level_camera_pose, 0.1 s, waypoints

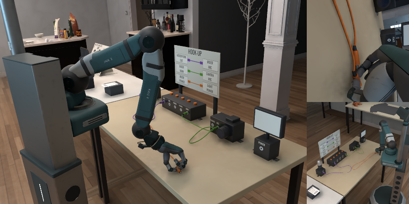R 67 671 966, 23 85 -48, 90 0 43, 1, tips 18 34 106, 18 57 108, 7 43 70. Base. Camera 672, -2 35 94, 100 6 0
R517668492523585452590500543001t500500500i500500500m500500500 B500500500

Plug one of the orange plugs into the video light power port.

R517666492523585453590500544000t500503499i501496498m500500499
